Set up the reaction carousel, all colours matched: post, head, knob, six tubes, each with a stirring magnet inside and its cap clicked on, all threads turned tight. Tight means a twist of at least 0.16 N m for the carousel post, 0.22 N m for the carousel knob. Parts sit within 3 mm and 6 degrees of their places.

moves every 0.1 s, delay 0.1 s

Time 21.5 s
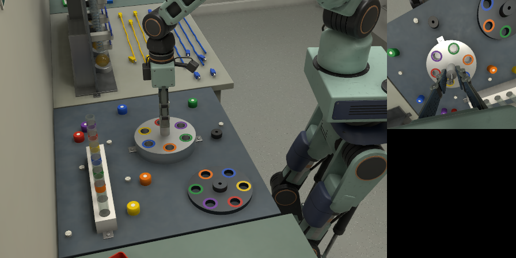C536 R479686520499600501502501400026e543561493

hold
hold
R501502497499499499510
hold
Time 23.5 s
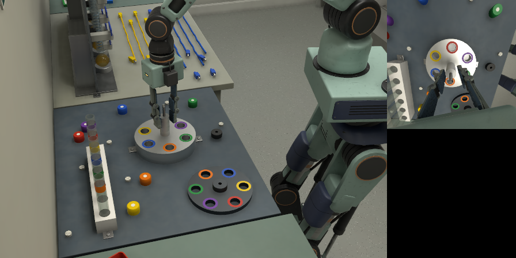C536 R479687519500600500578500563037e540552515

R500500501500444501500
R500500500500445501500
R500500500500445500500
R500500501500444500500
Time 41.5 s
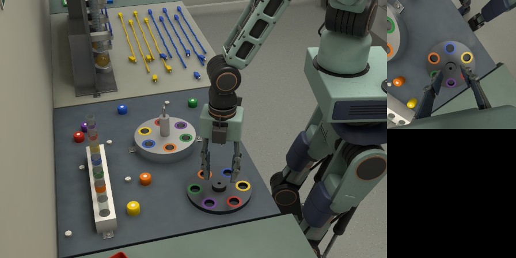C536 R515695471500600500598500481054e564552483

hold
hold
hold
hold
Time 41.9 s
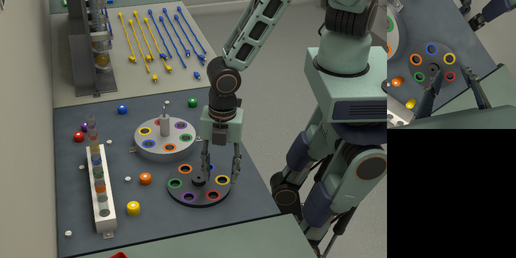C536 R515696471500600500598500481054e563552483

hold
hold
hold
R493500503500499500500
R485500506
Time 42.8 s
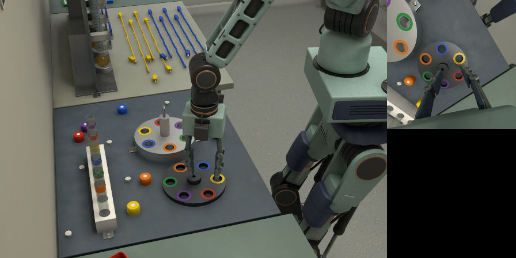C536 R504696476500600500598500482054e557555485

R490515504
R496513502
R500508500
hold
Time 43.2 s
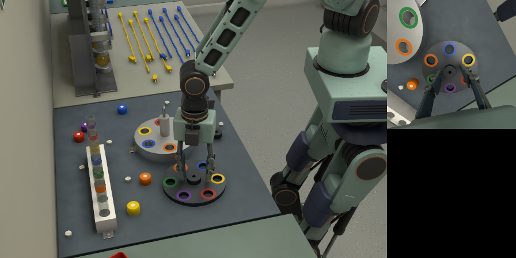C536 R500702478500600500598500483054e551559485

hold
R501499500500500500460
R501500500500500500460
R500500500500500500460
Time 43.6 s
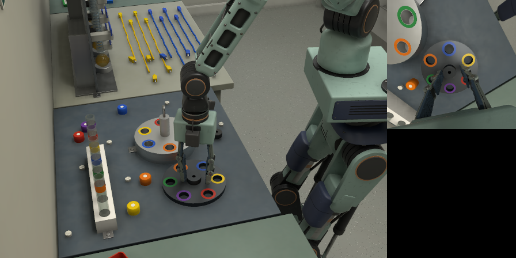C536 R500702477500600500598500483047e551560485

R501500500500500500460
R502500500500500500490
R501500500500500500490
R501500500500500500490
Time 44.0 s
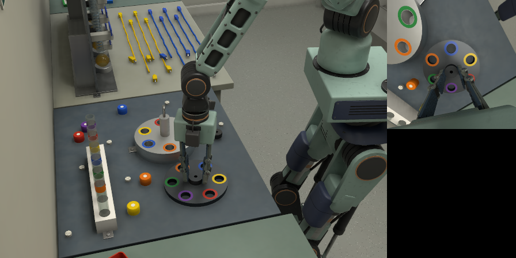C536 R500702478499600500598501483036e551560485

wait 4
R500493500500495500500
R500485500500489500500
R498471501500479500500
R499459502500469500500
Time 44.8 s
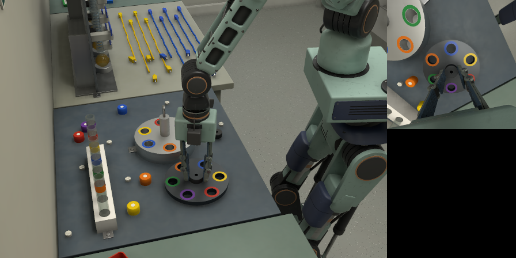C536 R500700477500600500600500491036e552558486

R498454502500463501500
R498455503500462501500
R498456505500462500500
R497456506500462500500
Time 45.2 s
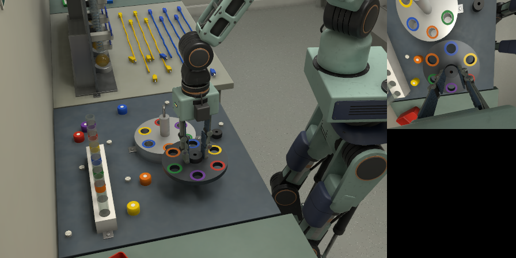C536 R500682478499600500591501541036e558547495

R495458508500463500500
R493459511500463500500
R492462516500463500500
R490466521500463500500
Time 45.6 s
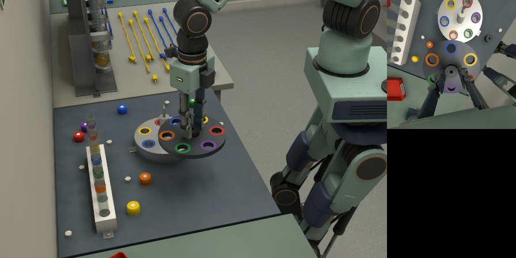C536 R498664482499600500553500585036e563539507

R485474527500462500500
R483485532500463500500
R481497534500463500500
R482506535500463501500
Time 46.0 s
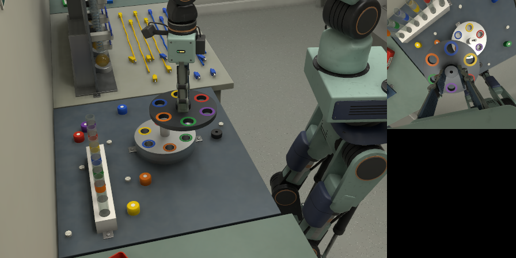C536 R492653494500600500499500600036e564536516

R481512536500462501500
R482513535501462500500
R482514532501463500500
R484515530500465501500
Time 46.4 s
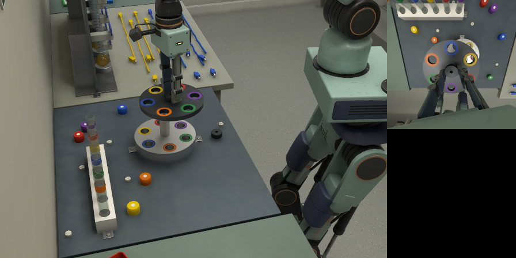C536 R484658509500600500445500584036e556539522

R489513522500474501500
R494508512500483501500
R498504504500491500500
R499501502500496500500
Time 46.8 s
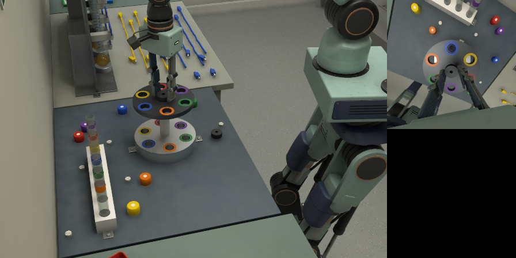C536 R479665519500600500416500555036e550542528

hold
hold
hold
hold
hold
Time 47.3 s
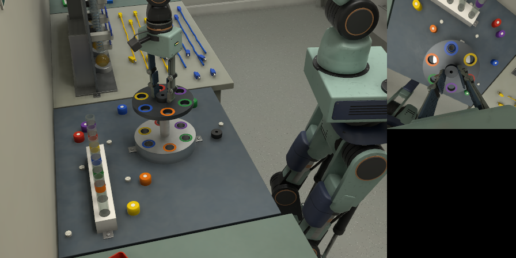C536 R479666519500600500414500552036e549542528

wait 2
R501501501
R502505501
R502509501
R501510500
R501514499500499500500
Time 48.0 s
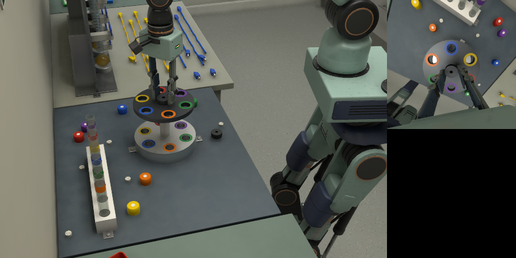C536 R479668520500600500415500552036e548543528

R500517500e491507495
R500518500
R500522500
R501511500
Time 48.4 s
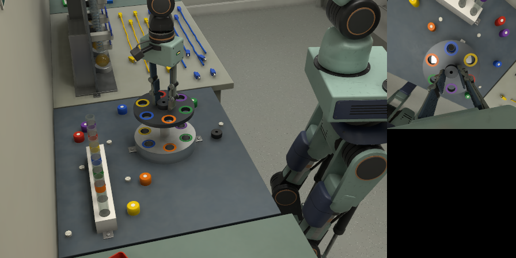C536 R479674520499600500414499551036e545545527

hold
R501497500
hold
R501499500500500500512
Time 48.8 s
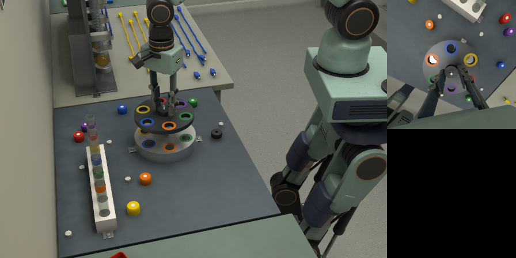C536 R479678520499600500414500551036e544547527

hold
hold
hold
R500501500
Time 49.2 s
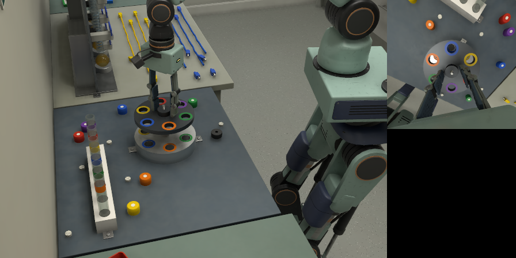C536 R479677520499600500414499551048e544547527

hold
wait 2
R500494500
R501487500500499500500
R506478501500493500500
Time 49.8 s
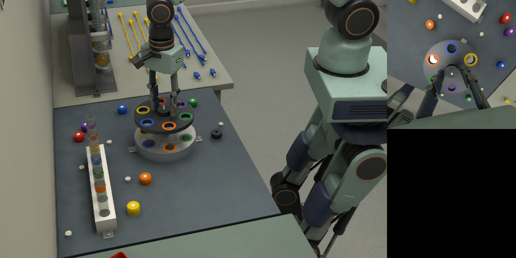C536 R479677520500600500414500551048e544546527

R514475504500486500500
R529479507500478500500
R542489509500473500500
R547498511501471500500
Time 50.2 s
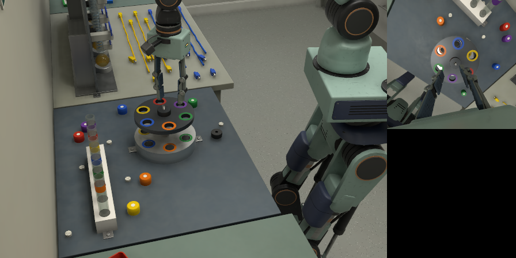C536 R486667521499600500405499533048e553540530

R548506511501470499500
R544518510500469499500
R537529509500470499500
R528538507500470499500
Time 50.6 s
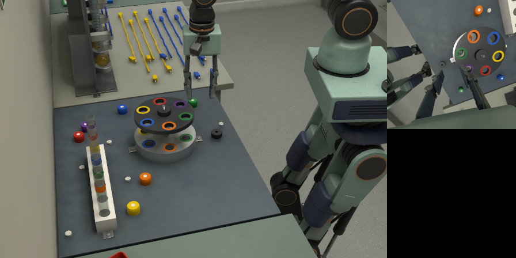C536 R506670525499600500401499488048e565534534

R520545504500469499500
R511545502500471500500
R506540501501475500500
R503528501501483500500
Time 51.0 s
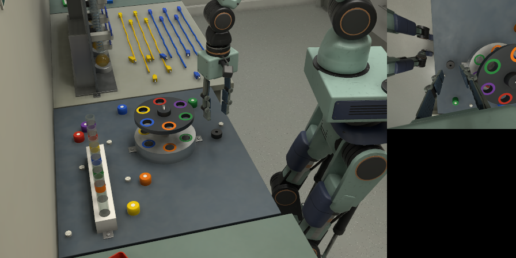C536 R515688527500600500416499446048e555539537

R501516500500490500500
R499508500500495500500
R499504500500498500500
hold
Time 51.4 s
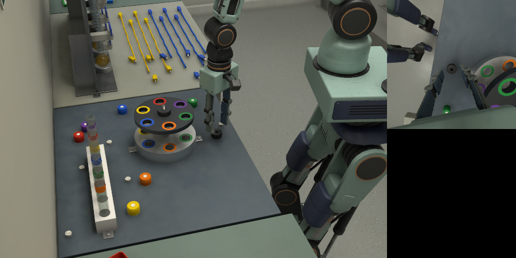C536 R516697528500600500428500431048e547544537

hold
hold
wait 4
R500503500
R500507501
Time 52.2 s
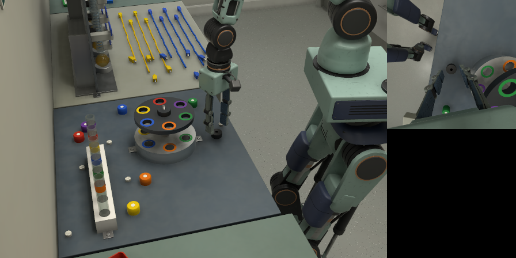C536 R516697528500600500428500431048e546544537

R500512501
R500515501
R500513500
R500509500
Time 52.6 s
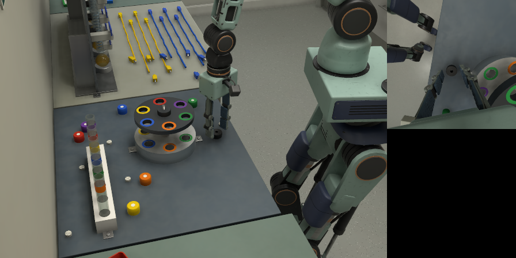C536 R516702528500600500428500431048e542548536

hold
R500501500
hold
R500500500500500500460
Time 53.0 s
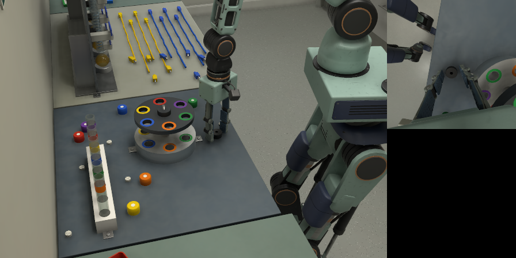C536 R516704528500600500428500431048e540549535

R500500500500500500460
R500500500500500500460
R500500500500500500464
hold
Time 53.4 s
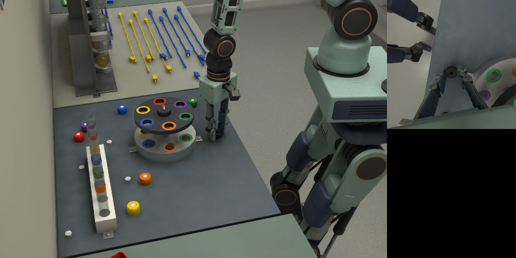C536 R516704528500600500428500431032e540549535

hold
hold
hold
R500493500500498500500
R500484500500496500500
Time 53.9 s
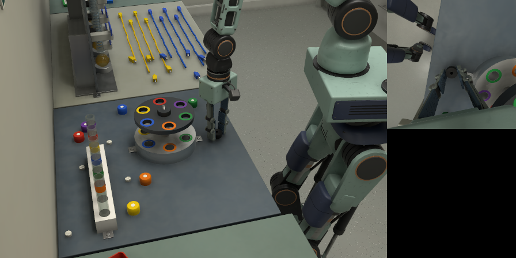C536 R516704528500600500428500430032e540549535

R498469500500492500500
R496458499500488500500
R490450498500485500500e539475512
R483449496500483500500
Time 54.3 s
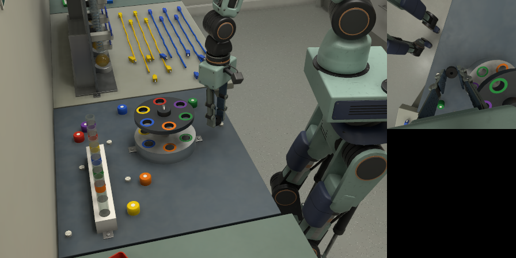C536 R515689528499600500439500421032e550542539

R474454493500483499500
R465461492500483499500
R456471489500484500500
R450480488500484500500
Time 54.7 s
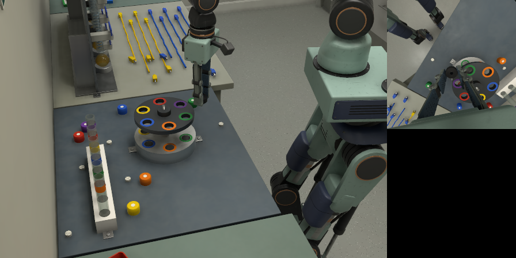C536 R502670525500600500461500408032e561536542

R448488487499484500500
R454494489499486500500
R468499492500489501500
R483504495500494501500
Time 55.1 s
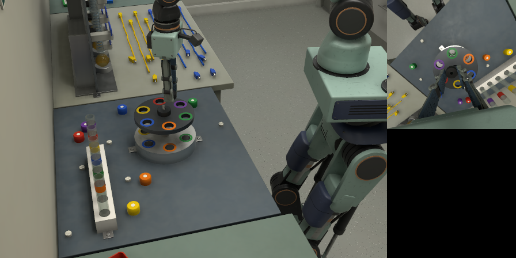C536 R482666520501600500482500402032e550542544

R493504498500497502500
R497502500
R499500500
hold
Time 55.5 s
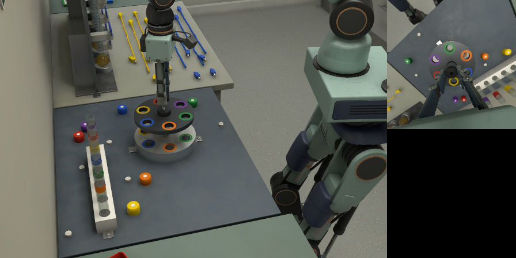C536 R479667519499600500486500401032e546545544

hold
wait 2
R500504499
R500507499500500499500
R500508500
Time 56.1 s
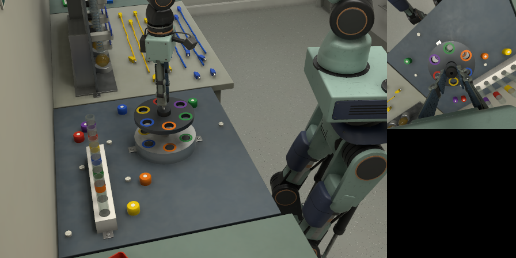C536 R479668519499600500486500401032e546545544

R500508500
R501508500
R500506500
R500504500
